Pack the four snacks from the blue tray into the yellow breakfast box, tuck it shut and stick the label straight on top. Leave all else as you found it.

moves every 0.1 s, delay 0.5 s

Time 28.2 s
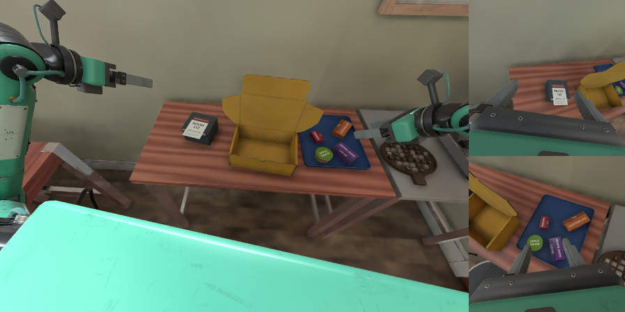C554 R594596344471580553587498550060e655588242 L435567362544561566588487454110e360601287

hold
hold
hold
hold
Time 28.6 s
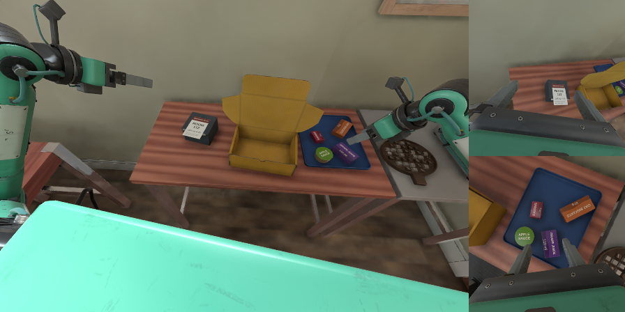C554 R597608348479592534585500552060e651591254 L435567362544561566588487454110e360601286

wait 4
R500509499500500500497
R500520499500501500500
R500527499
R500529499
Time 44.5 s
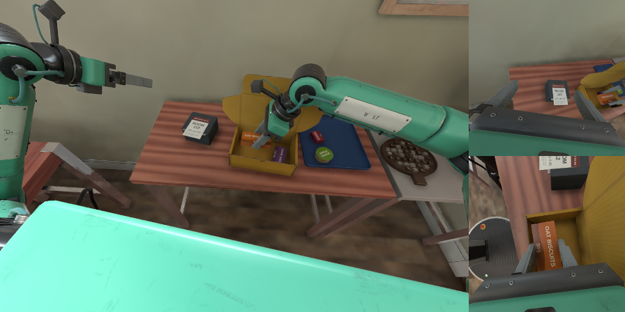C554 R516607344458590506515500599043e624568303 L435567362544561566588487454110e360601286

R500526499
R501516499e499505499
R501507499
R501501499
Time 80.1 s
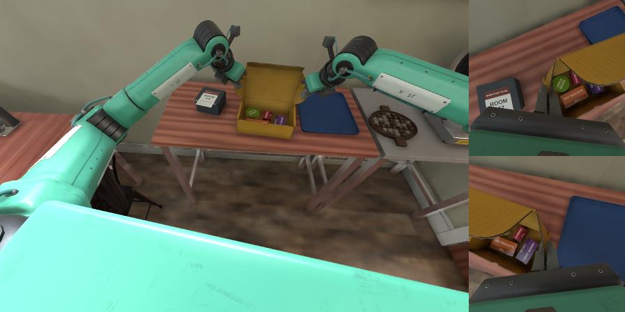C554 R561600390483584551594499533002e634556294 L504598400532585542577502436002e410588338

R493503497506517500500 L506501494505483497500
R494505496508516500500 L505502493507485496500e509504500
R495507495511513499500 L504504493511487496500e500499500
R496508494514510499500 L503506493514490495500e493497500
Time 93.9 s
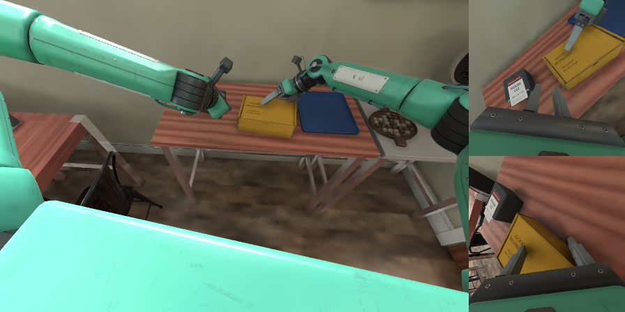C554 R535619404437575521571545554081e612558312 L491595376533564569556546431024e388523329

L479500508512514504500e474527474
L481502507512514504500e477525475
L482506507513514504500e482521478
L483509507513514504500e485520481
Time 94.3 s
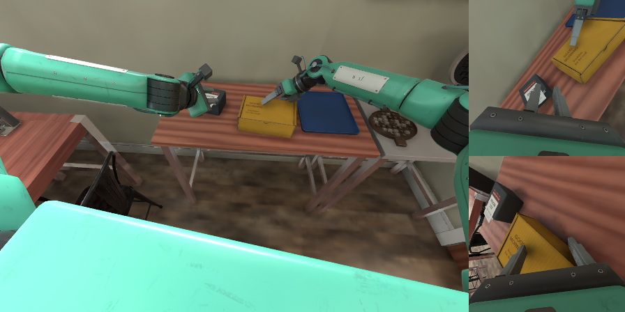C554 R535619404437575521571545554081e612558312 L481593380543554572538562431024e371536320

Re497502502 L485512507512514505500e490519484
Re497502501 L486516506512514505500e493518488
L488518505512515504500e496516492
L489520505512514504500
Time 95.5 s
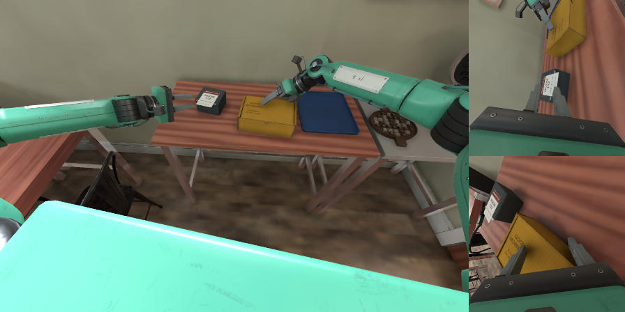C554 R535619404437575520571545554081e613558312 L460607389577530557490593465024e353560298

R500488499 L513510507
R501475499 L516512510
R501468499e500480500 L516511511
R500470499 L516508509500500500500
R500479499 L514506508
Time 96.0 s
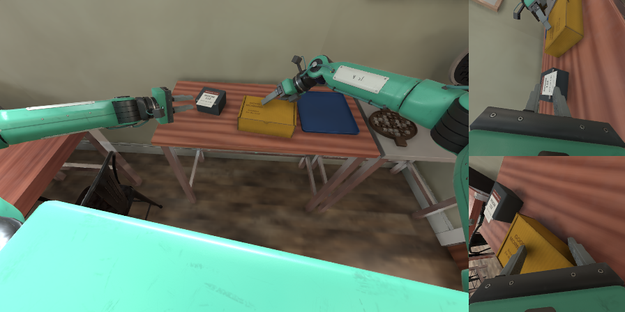C554 R535619404437575520571545554081e613558312 L460607389577529556489593466029e353561299

R501489498 L509503505
hold
hold
hold
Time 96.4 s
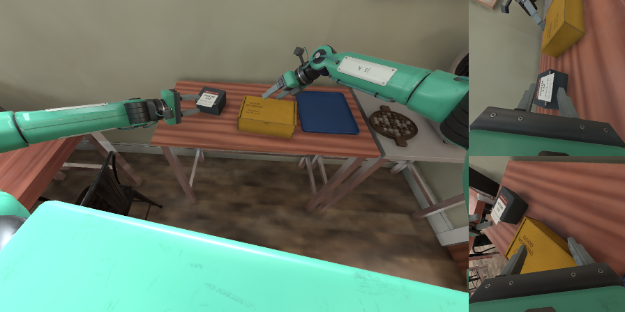C554 R535611404438575521572544554080e613552311 L466613393577530556489593466042e357566304

hold
hold
R501500499
hold
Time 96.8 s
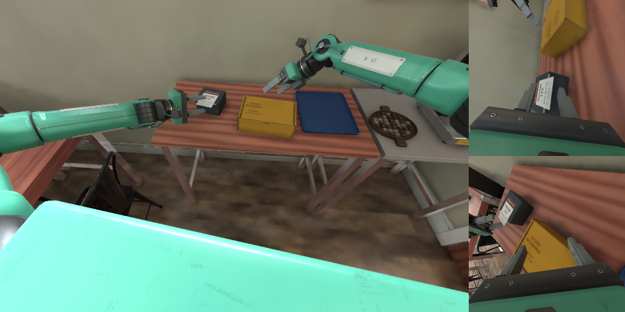C554 R535605403438575521572544554080e614549311 L470615395577530556489593466042e360569307

hold
hold
R501499499500500500460 L501499499500500500460
R501499499500500500460 L501499499500500500460
R501499499500500500460 L500499499500500500470
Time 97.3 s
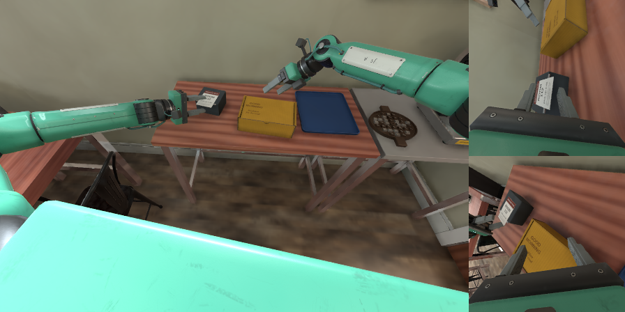C554 R535605403438575521572544554080e614549311 L470615395577530556489593466042e360569307

R501499499500500500478
L500499499
hold
R501499498501500499500 L500493498
R504498497 L500482497499500501500
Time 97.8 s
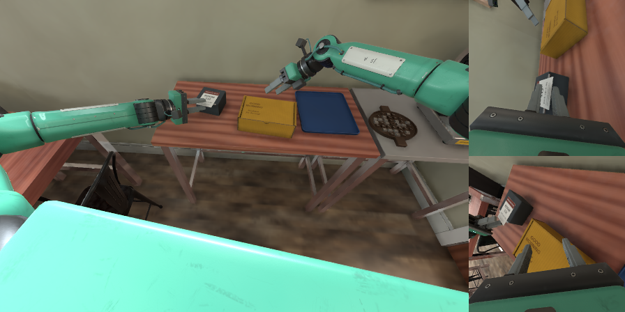C554 R535605403438576521572544554049e614549311 L470615395577530556489593465009e360569308

R508498496502501498500 L501470495498500501500
R511498495503501496500 L504463494497500501500
R513497495504502495500 L511464492496500501500
R515496495505502494500 L526471491496499502500e511481514
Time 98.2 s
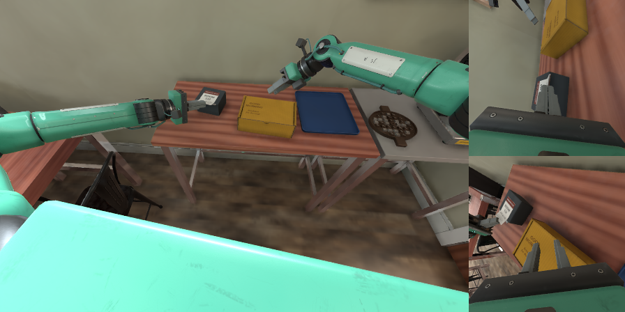C554 R535605404438576520572544554027e613549311 L470615396577529556490593466000e360569308

R518497494505503493500 L540481490496498502500e515505520
R519497494505503493500 L549491488496498501500
R519497493505503494500 L551494489497497500500e527519529
R519497493506502494500 L552496489497497500500e532517531
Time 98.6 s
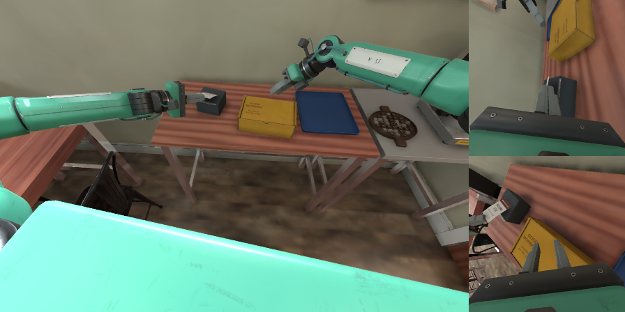C554 R538605402441577523574540554027e616547309 L470604394577532555489592463000e360557308

R519496493506502493500 L552495489498498500500e535513531
R519496493505503493500 L552497489498498500500e539512531
R518496493505503493500 L551497489497498500500
R518496494505503493500 L552496489497498501500
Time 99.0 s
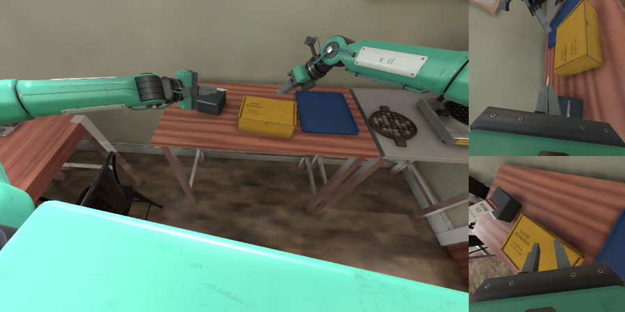C554 R545604401449580531579529554027e621541305 L485596391575537555488590457000e365555316

R517496494505502493500 L551497489497497501500e548506527
R516496494504502494500 L551497489497497500500e548505524
R513497495504502496500 L547496490497498500500e547503520
R509498496503502497500 L539497491498499501500e540502515
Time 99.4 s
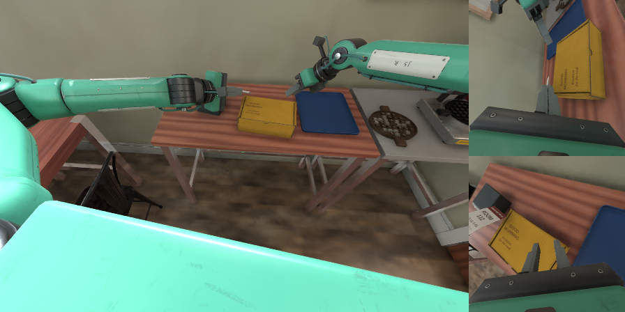C554 R552603398458582540583517553027e625534300 L507595387573539556489588453000e379561329

R506498497502501497500 L526498494499499500500e527503509
L512499496499499500500
L502499498
hold
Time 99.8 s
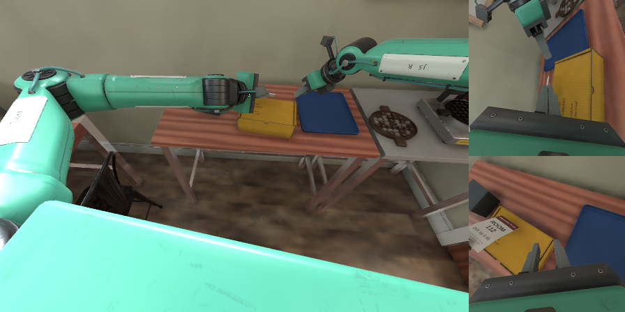C554 R560602396468582547586505551027e628528296 L529594383570543557490585449000e399564340

hold
hold
hold
R499499499
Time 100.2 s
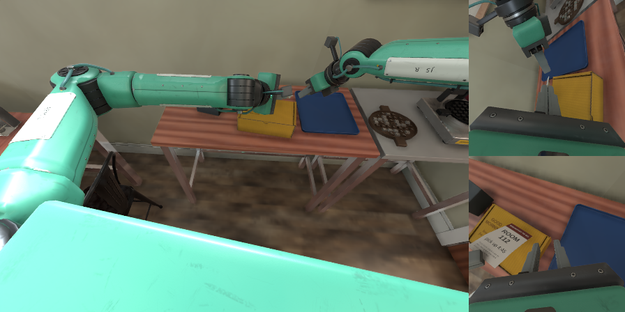C554 R562601395472582550587500549027e628526294 L541593380569545557490584446000e411564345

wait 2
R493501500500502500500 L501508498
R486504502499505500500 L502518497
R478508503499507499500 L501524495
R474511503499509499500 L500524494
R471512503499509499500e473501521 L499522493
R472511503499509499500e476507520 L499520493
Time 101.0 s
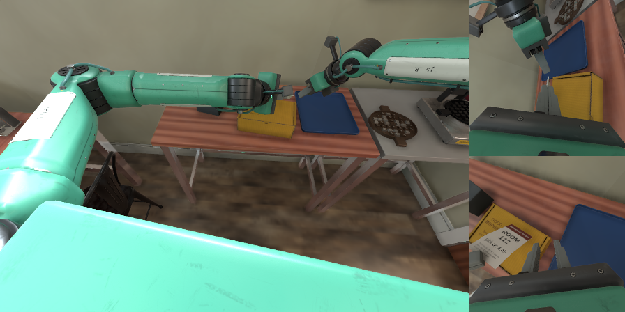C554 R562601395472582550587500549027e628526295 L541593380569545557490584446000e411564345

R477509503499508499500 L499518494
R483507502500506500500 L499514495
R491508500500503500500 L499507497
R497509499
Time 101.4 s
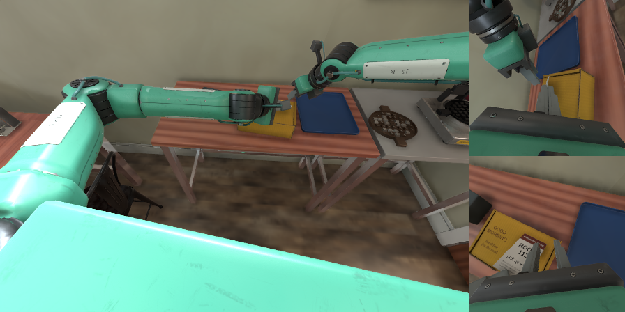C554 R553605396478583551592500539027e620523300 L542604378569545557490584446000e412572344

R501509499
R501509499
R500509499
R499509499
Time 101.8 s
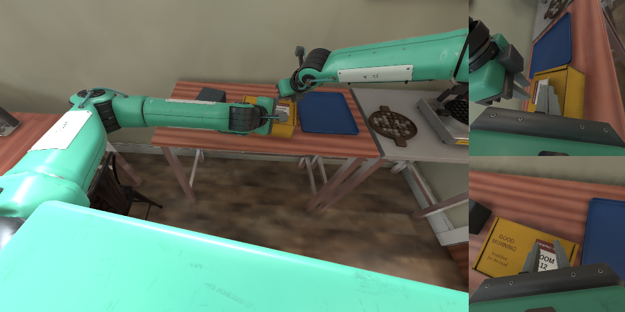C554 R543610398483584552595500530027e612524307 L542611376569545557490584446000e412578342

hold
R500508499
hold
hold
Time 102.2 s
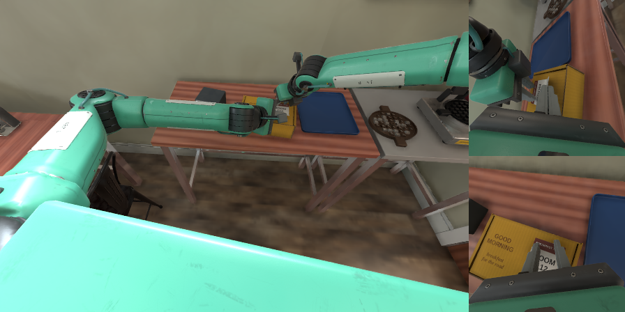C554 R543614398484584552595500530027e611526308 L542611376569545557490584446000e412578342

L500500499500500500514
hold
hold
hold
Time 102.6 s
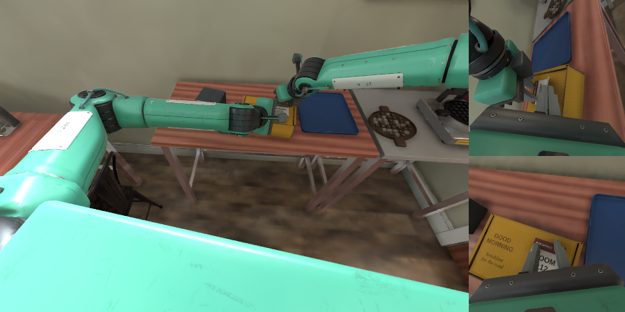C554 R543614398484583553595500530027e611527309 L542611377569545557490584446000e412579343

L495496497
L488492491e487493498
R500502499 L477487489498498499500e478488496
R500493499 L465483491494495498500
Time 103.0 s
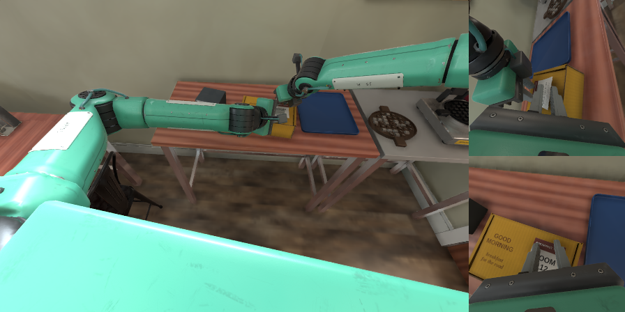C554 R544614398484583553595500530027e611527309 L542611376569545557490584446014e412579343

R498488491 L457480496491492496500
R495489476e504486493 L452479500488490495500
R495499473 L450480502487489495500
R497508485 L449480503487489495500e460481479
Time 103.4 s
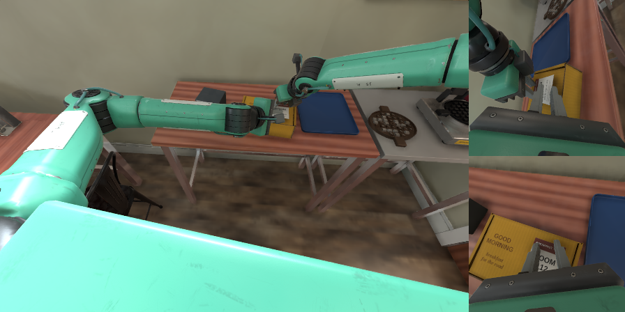C554 R543614398484583553595500530027e611527309 L538609374569545557490584446014e409578342

R499513496 L450481504486488495500e462480478
R500512499e501514504 L450481504486488495500e463481475
R500508499e503513503 L455482502488490496500e468484476
Re501510503 L464486502490492497500e475487479
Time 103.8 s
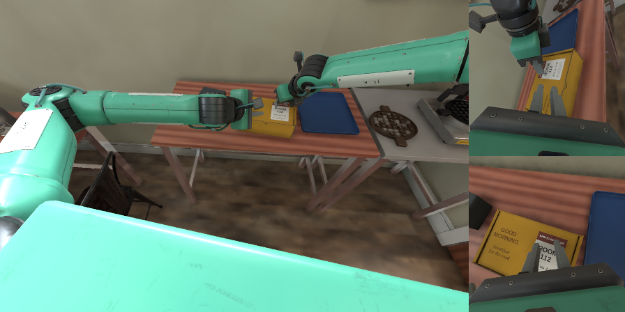C554 R542611392484584552595500530027e612523306 L519601373564549558503575434014e394572336

R500502498e502507501 L477492502493494498500
R500493498e505505498 L490496502
R499488490
R496490476
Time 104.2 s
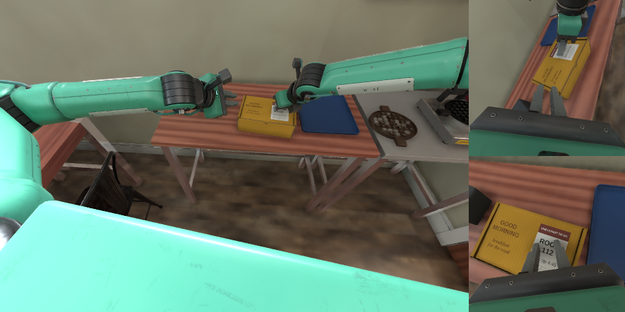C554 R542614390484583553595500530027e613524306 L498593374558556558521559422014e377564326

R495499473
R498508485
R500512496
R501512500
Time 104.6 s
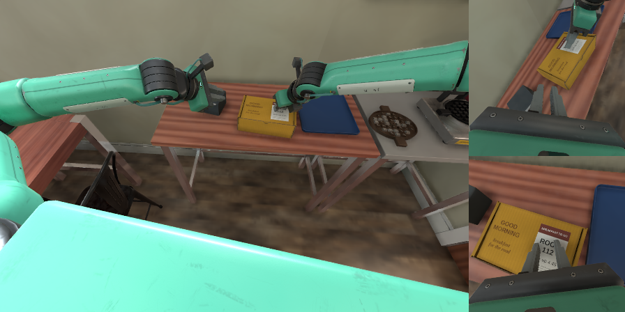C554 R542613389484584552595500530027e614526306 L489590375556560558528552419014e369560319

R500508499
hold
R501502499
R501491499e498493499
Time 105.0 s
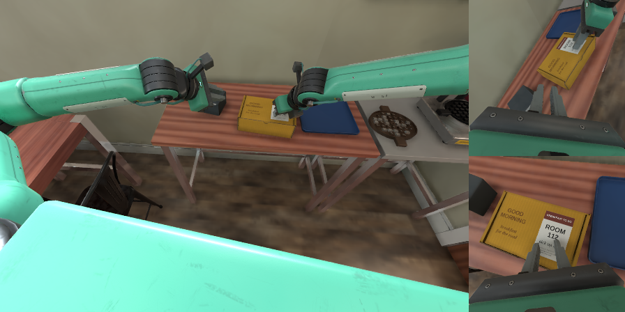C554 R540613382484584552595500530027e617525304 L489589375556559558527552419014e369560320

R500486499e498490498
R499488499
R500496498
hold
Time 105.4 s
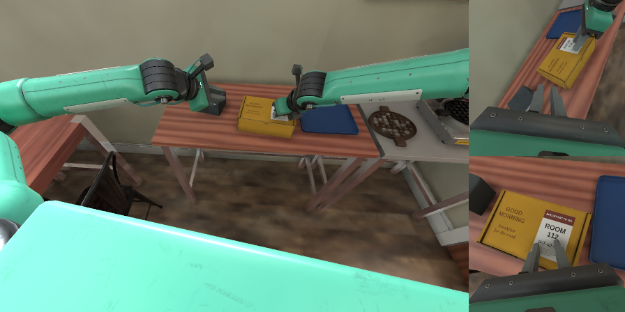C554 R540614382484583553595500530027e617527305 L489590375556559558527552419014e369560320

hold
hold
hold
R501499499
